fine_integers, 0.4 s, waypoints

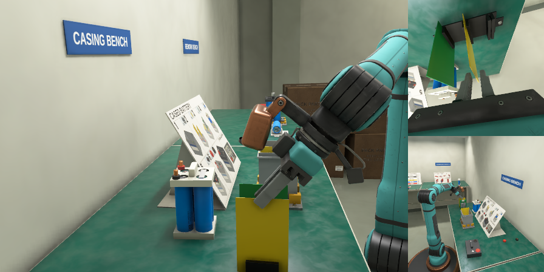R 407 501 158, 64 4 -77, -6 100 0, 18. Camera 350 1092 403, 25 -94 -22, -97 -25 -4
40670,50120,15819,-777,24413,300,1848

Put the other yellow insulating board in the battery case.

40632,50128,15872,-779,24416,292,48
